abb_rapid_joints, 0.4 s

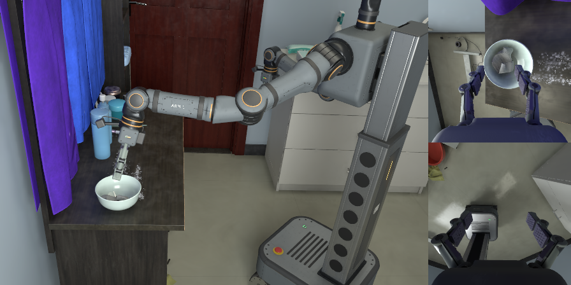R joints 23 0 85 0 -108 0, 531 -216 15, 0 0 -100, 0 -100 0, 106. L joints 24 66 48 40 -80 11, 389 792 131, 0 37 -93, 73 -63 -25, 64. Torso joints 666. Camera -496 1451 884, 54 -67 -51, -75 -65 7
T_ROB_R: MoveAbsJ [22.8,0.1,84.7,0.1,-107.5,0.0], vmax, fine, tool0;
T_ROB_R: g_MoveTo 105.9;
T_ROB_L: MoveAbsJ [24.0,66.5,48.3,39.9,-80.2,10.6], vmax, fine, tool0;
T_ROB_L: g_MoveTo 64.0;
Set_torso [666.0];

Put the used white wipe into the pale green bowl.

T_ROB_R: MoveAbsJ [22.9,0.1,84.5,0.1,-107.5,0.0], vmax, fine, tool0;
T_ROB_L: MoveAbsJ [4.6,84.2,62.8,63.8,-82.0,21.4], vmax, fine, tool0;
T_ROB_L: g_MoveTo 105.9;
